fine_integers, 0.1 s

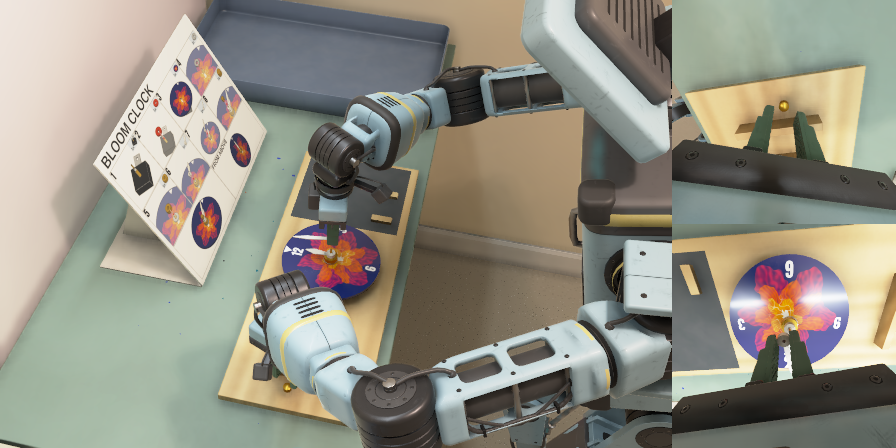R 500 -72 906, 0 0 -100, -17 99 0, 15. L 511 208 860, 0 0 -100, 93 -36 0, 26. Base. Camera 301 901 2031, 13 -66 -74, -97 -23 3
49956,-7205,90619,2691,-31285,-44,1521,51070,20797,86038,-25906,-17720,13,2621,0,0,0

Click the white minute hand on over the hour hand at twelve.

50055,-6405,89919,228,-31402,-45,0,51071,20796,86030,-25908,-17722,16,2621,3,-17,-1
